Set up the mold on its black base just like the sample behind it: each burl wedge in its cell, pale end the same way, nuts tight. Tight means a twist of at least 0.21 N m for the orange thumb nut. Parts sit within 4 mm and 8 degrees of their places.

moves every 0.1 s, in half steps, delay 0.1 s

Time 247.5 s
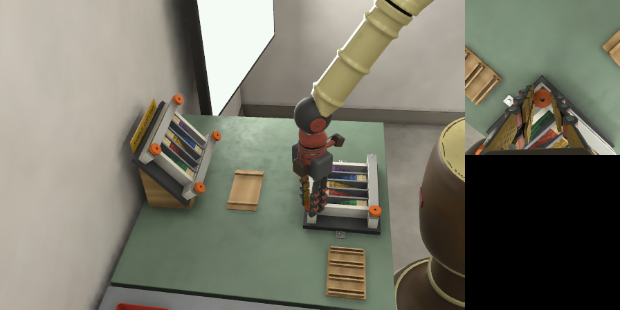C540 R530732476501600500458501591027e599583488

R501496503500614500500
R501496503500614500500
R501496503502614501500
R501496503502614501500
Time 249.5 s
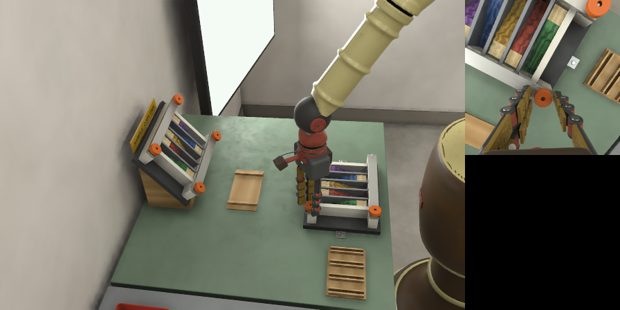C540 R530732474499600500536500407037e599584488

hold
R502498501500454500500
R502498501500408500500
R502498501500386500500
R504496501500384500500
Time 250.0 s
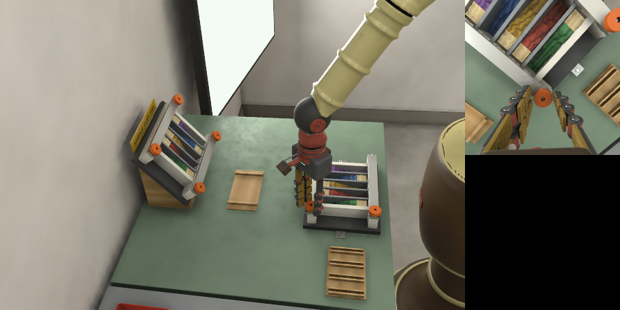C540 R530732474499600500571500430037e599584488

R504496501500386500500
R504496501500386500500
R501496503500386500500
R503496503500384500500
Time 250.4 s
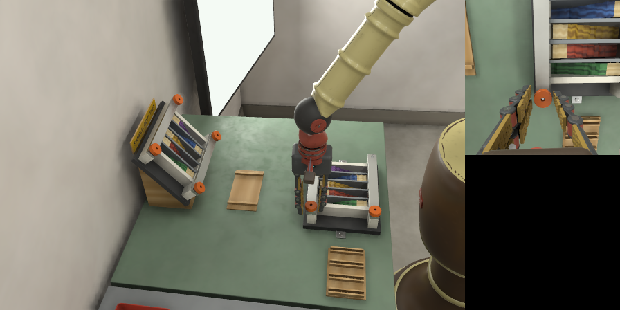C540 R531732475500600500600500506037e599584488

R503496503498384499500
R504498501498386499500
R502498501500386500500
R502498501500386500500
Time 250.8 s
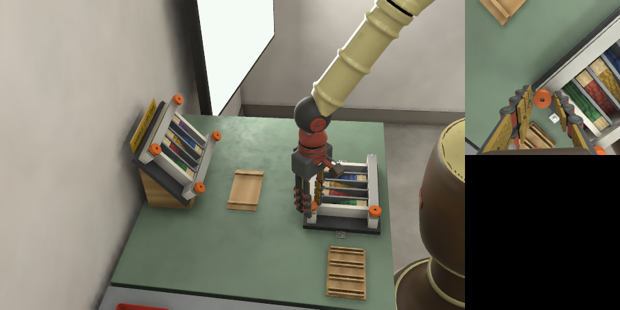C540 R531732475500600499562500578037e599584488

R502496501500386500500
R501496503500386500500
R501496503499384502500
R501498503499384502500
